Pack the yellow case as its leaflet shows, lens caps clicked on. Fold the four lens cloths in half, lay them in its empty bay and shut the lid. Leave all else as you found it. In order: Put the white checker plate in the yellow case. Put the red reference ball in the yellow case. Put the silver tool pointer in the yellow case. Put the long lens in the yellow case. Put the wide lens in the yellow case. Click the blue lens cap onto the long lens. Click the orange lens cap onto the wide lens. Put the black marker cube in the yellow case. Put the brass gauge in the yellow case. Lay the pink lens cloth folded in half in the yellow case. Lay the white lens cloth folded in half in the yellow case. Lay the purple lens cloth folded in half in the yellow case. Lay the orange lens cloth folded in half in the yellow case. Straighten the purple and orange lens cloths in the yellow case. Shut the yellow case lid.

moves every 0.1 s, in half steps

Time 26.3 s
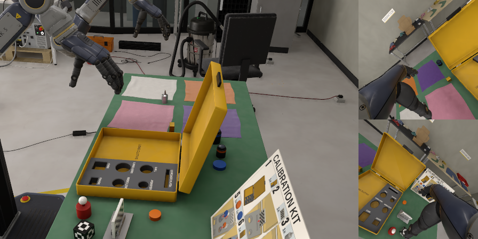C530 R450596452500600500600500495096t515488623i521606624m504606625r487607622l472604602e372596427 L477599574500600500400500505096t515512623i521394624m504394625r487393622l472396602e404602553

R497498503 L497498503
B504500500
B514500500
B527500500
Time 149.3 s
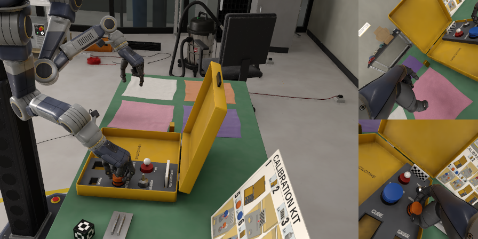C530 R460680465500600500600500495028t516524624i524567625m506566625r490542556l478542551e378645513 L458649578500600500408501539041t515492625i515415626m506456575r490460566l478461559e380633554

hold
Rt499519495
hold
Rt500523493i498487496m500490496r500501500
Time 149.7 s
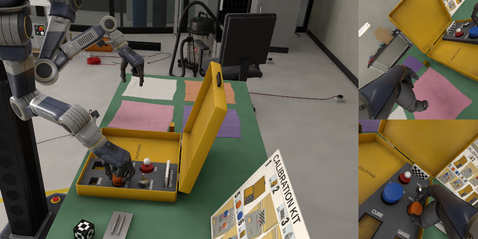C530 R460680465500600500600500495028t515524624i524567625m506566625r490542556l478542551e378645513 L458649577500600500408501539041t515492625i515415626m506456575r490460566l478461559e380633554

R499500499t502529490i498484495m500487494
R499502499t503530490m500486494
R497504500
R499504501
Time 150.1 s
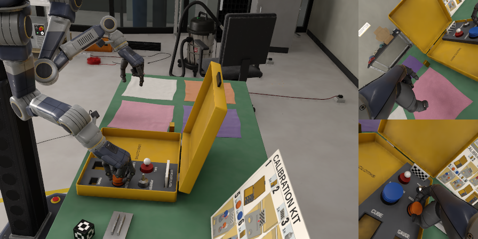C530 R460680465500600500600500495027t514525624i524566625m507566624r490543556l478542551e378645513 L458648578500600500408501539041t515492625i515415626m506456575r490460566l478461559e380633554

R499506501
R499508501t504530490
R499510501
hold
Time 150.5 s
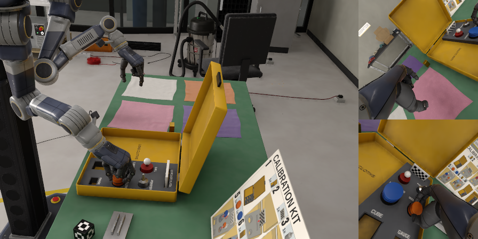C530 R460681465501600500600499495027t514524624i524566625m507566624r490543556l478542551e377645513 L458648578501600500408501539041t515492625i515415626m506456575r490460566l478461559e380633554

R497512500
R497514500
hold
R497516500
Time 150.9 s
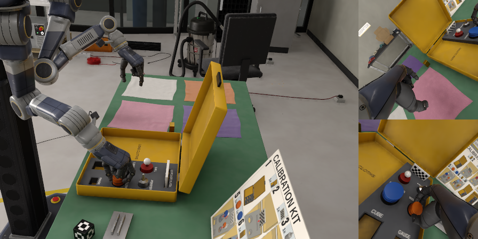C530 R460681465501600500600499495027t514524624i524566625m507566624r490543556l478542551e377645513 L458648578501600500408501539041t515492625i515415626m506456575r490460566l478461559e380633554

hold
Rt505531489m499487495
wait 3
R497512500
R497508500
R499504501
R499500501
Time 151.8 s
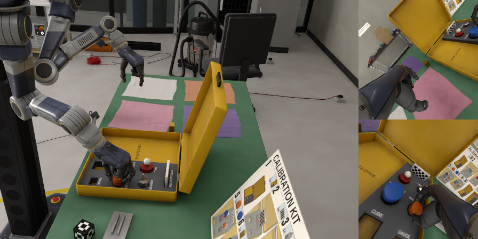C530 R460681465501600500600499495027t514524624i524566625m506566624r490543556l478542551e377645513 L458649578500600500408501539041t515492625i515415626m506456575r490460566l478461559e380633554

R497494500
R497490500
R499488501
R499490501
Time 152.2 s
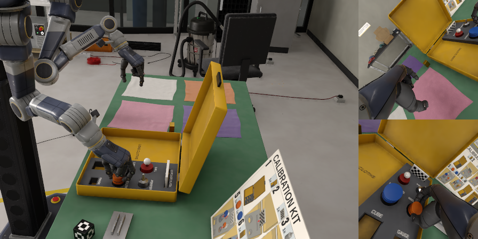C530 R460679465500600500600500495027t515525624i524566625m506566624r490543556l478542551e377645513 L459648577500600500408500539041t515492625i515415626m506456575r490460566l478461559e380633554

R497494500
R497496500
hold
hold
R499500501
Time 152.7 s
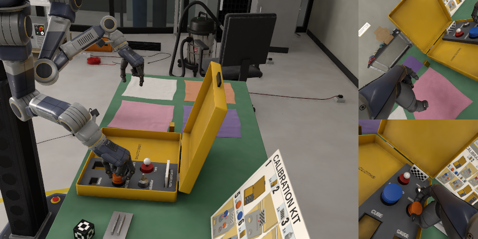C530 R460679465500600500600500495027t515525624i524566625m506566624r490543556l478542551e377645512 L458648577500600500408501539041t515492625i515415626m506456575r490460566l478461559e380633554

R499502501
R499506501
R499508501
R499506501
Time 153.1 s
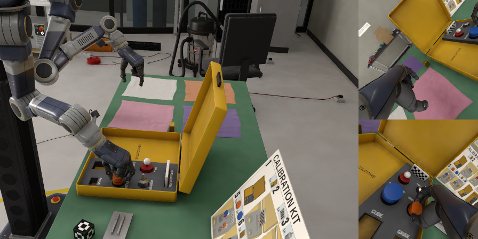C530 R460680465500600500600500495027t515525624i524566625m506566624r490543556l478542551e377645513 L458648577500600500408500539041t515492625i515415626m506456575r490460566l478461559e380633554

R497504500t503523493i498487496m500490496
Rt501508498i499496499m500497499
R499500501t500499500i500501500m500501500
Rt500498500i500502500m500502500
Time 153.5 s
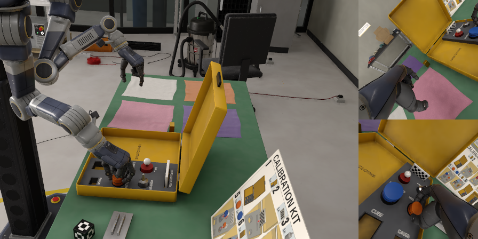C530 R460681465500600500600500495029t516523624i525567625m506567624r490543556l478542551e377645513 L458648577500600500408501539041t515492625i515415626m506456575r490460566l478461559e380633554

Rt500497500i500503500m500503500
Rt500497500i500504500m500504500
Rt500493500i500509500m500509501r500498503l500498504
Rt500495500i499507500r500499503l500499503
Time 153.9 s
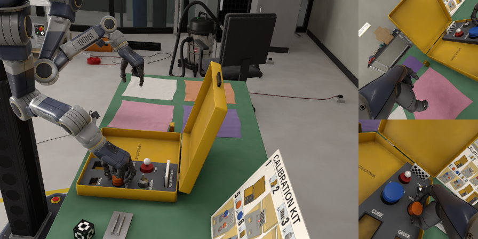C530 R460681465500600500600500495039t515519624i525573625m506573625r490543557l478541552e377645513 L458649577500600500408500539041t515492625i515415626m506456575r490460566l478461559e380633554

Rr500498506l501498506
Rr500499504l501500503
Rl500500503
Rr500500502l500500502
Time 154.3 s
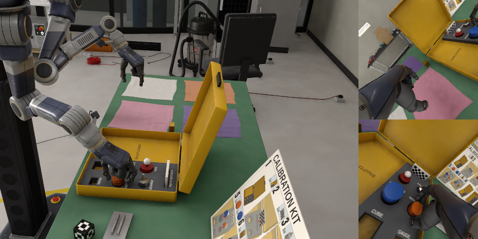C530 R460681465500600500600500495047t515515624i524577625m506577625r490541563l478540557e377645513 L458648577500600500408501539041t515492625i515415626m506456575r490460566l478461559e380633554

Rr500500502
Rr500500502
Rr500500502l501500501
R499496501i500501500
R499490501
R497478500t500499500i500502500m501502500
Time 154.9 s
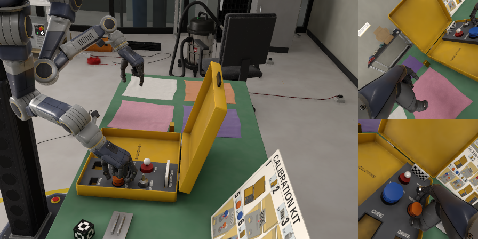C530 R460680465500600500600500495047t515515624i524578625m506577625r490541566l479539559e377645513 L458649577500600500408500539041t515492625i515415626m506456575r490460566l478461559e380633554

R499460499
R496446496500498500500t500498500i500502500m500503500
R492450485500492500500
R489462473500482500500t500498500i500502500
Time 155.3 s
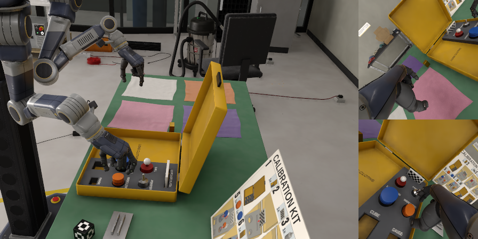C530 R459670463500600500600500498051t515514624i524580625m506580625r490541566l479540559e378646506 L458649578500600500408501539041t515492625i515415626m506456575r490460566l478461559e380633554

R488478466500474500500m500501500
R486490465500470500500t500498500m500501500
R485494461500468500500t500499500
R483496459501468501500t500499500i500501500m500501500
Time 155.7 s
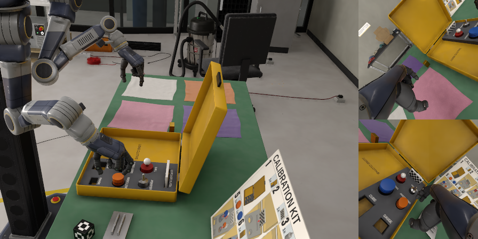C530 R457667455500600499598500520054t515512624i524581625m506581625r490541566l479540559e380648493 L458649577500600500408500539041t515492625i515415626m506456575r490460566l478461559e380633554

R483498459501468501500
R483500457500468500500t500499500i500501500m500501500e497494431
R483498457500468500500i500501500
R483498457500468500500t500499500i500501500m500501500
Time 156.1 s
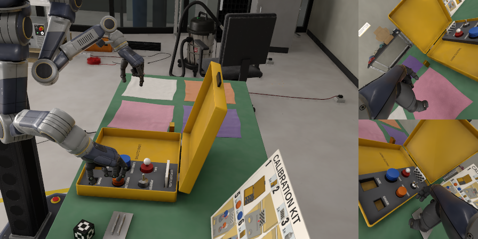C530 R453667446500600500590500543056t515511624i524582625m506582625r490541566l479540559e380647477 L458648577500600500408501539041t515492625i515415626m506456575r490460566l478461559e380633554

R485498458500468500500t500499500i500501500
R483498459500468500500t500498500i500501500m500501500
R483498459500468500500i500501500m500501500
R483498459500468500500i500501500m500502500
